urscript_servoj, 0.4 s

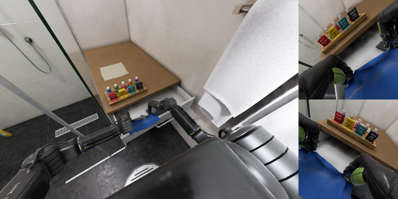R joints 3 24 -8 101 36 -60 3, 462 -214 789, 0 23 -97, 98 19 4, 0, tips 15 40 124, 22 52 126, 4 51 125, -13 47 122, -27 49 109. L joints 52 12 -93 90 11 -75 91, 457 -47 787, 6 -5 -100, -100 3 -6, 0, tips 15 -41 125, 22 -53 126, 2 -50 126, -13 -47 121, -28 -49 109. Torso joints 473. Base. Head -25 50. Camera 92 -34 1438, 58 -27 -77, -42 -91 0
servoj([0.0489, 0.4132, -0.1391, 1.7614, 0.6225, -1.0411, 0.0491]) # right
rq_move(255) # right
set_thumb([0.015, 0.040, 0.124]) # right
set_index([0.022, 0.052, 0.126]) # right
set_middle([0.004, 0.051, 0.125]) # right
set_ring([-0.013, 0.047, 0.122]) # right
set_little([-0.027, 0.049, 0.109]) # right
servoj([0.9099, 0.2046, -1.6291, 1.5718, 0.1905, -1.3003, 1.5919]) # left
rq_move(255) # left
set_thumb([0.015, -0.041, 0.125]) # left
set_index([0.022, -0.053, 0.126]) # left
set_middle([0.002, -0.050, 0.126]) # left
set_ring([-0.013, -0.047, 0.121]) # left
set_little([-0.028, -0.049, 0.109]) # left
set_torso([0.473])
set_base([0.000, 0.000, 0.0000])
set_head([-0.4370, 0.8721])

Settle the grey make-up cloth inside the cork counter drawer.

servoj([0.0817, 0.3936, -0.1582, 1.6812, 0.6219, -0.9983, 0.0211]) # right
set_thumb([0.020, 0.072, 0.107]) # right
set_index([0.019, 0.030, 0.116]) # right
set_middle([0.005, 0.042, 0.120]) # right
servoj([0.8978, 0.1914, -1.6293, 1.4987, 0.1739, -1.2402, 1.5873]) # left
set_thumb([0.019, -0.076, 0.107]) # left
set_index([0.019, -0.029, 0.115]) # left
set_middle([0.004, -0.040, 0.120]) # left
set_ring([-0.013, -0.048, 0.122]) # left
set_little([-0.028, -0.050, 0.109]) # left
set_base([0.000, 0.000, -0.0001])
set_head([-0.4398, 0.8716])
